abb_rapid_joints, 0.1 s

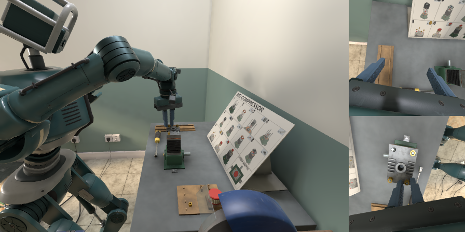R joints 118 -9 -117 73 -52 72 136, 441 102 176, 0 0 -100, -92 -38 0, 17. L joints 91 72 -78 116 -101 76 35, 490 309 212, 49 -9 -87, -18 -98 0, 98. Torso joints 393. Base. Camera 432 -598 497, 4 92 -38, 100 -5 -1
T_ROB_R: MoveAbsJ [118.1,-9.0,-116.8,72.6,-52.1,72.3,136.2], vmax, fine, tool0;
T_ROB_R: g_MoveTo 17.1;
T_ROB_L: MoveAbsJ [90.7,72.2,-78.3,116.0,-101.3,76.0,34.5], vmax, fine, tool0;
T_ROB_L: g_MoveTo 98.5;
Set_torso [393.2];
Set_base [0.0,0.0,0.0];

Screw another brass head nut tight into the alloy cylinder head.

T_ROB_R: MoveAbsJ [115.4,-7.7,-112.8,72.6,-56.8,75.1,110.6], vmax, fine, tool0;
